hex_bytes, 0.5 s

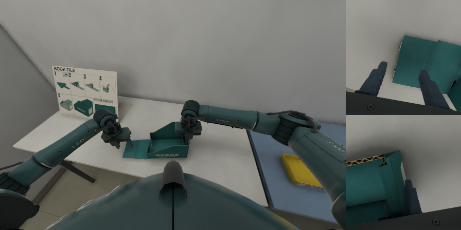R 66 498 316, 0 100 4, 100 0 3, 8. L -248 531 302, 6 100 1, 100 -6 5, 56. Base. Head 0 46. Camera 578, 0 71 70, 100 0 0

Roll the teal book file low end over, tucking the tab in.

8027F77F7800800800F2081C8329268007EC81A7D3800800800800800
